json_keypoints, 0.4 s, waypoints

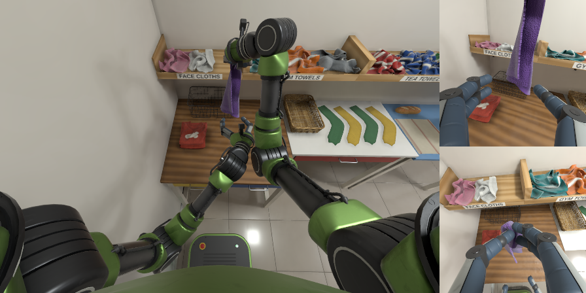R 693 -61 1421, 72 0 -70, 0 -100 0, 0, tips 0 -5 145, 12 7 149, -12 11 144. L 577 -59 1229, 96 22 -15, 23 -97 -1, 69, tips 0 44 146, 12 -42 147, -12 -43 147. Base. Head 0 57. Camera 104 0 1769, 54 0 -84, 0 -100 0
{"right": {"points": [607.0, -60.9, 1505.0, 693.1, -50.9, 1421.4, 693.0, -70.9, 1421.4], "thumb": [0.0, -5.1, 145.3], "index": [11.5, 7.2, 148.8], "middle": [-11.5, 11.4, 144.4]}, "left": {"points": [461.7, -86.2, 1247.0, 587.2, -102.7, 1228.3, 567.2, -15.9, 1229.3], "thumb": [0.0, 43.6, 145.7], "index": [11.5, -42.4, 146.7], "middle": [-11.5, -43.0, 146.8]}, "base": [0.0, 0.0, 0.000], "head": [0.000, 0.999]}

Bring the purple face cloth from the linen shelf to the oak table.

{"right": {"points": [606.9, -60.9, 1505.1, 693.0, -51.0, 1421.5, 693.0, -71.0, 1421.5], "thumb": [0.0, 9.0, 137.7], "index": [11.5, -10.4, 140.7], "middle": [-11.5, 6.0, 142.7]}, "left": {"points": [472.6, -85.3, 1247.3, 596.2, -93.1, 1228.7, 580.1, -23.7, 1229.5], "thumb": [0.0, 36.2, 145.7], "index": [11.5, -35.1, 146.7], "middle": [-11.5, -35.8, 146.8]}, "head": [0.000, 0.998]}
